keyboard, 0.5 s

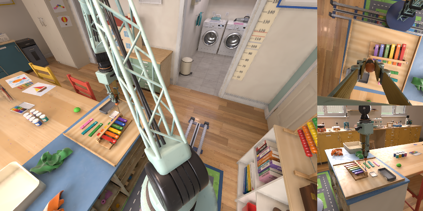R -334 634 747, 0 100 0, -38 0 -93, 32. Camera 1648, 0 69 72, 100 0 0

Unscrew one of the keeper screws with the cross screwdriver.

> a2 r1 s1 e43 x32
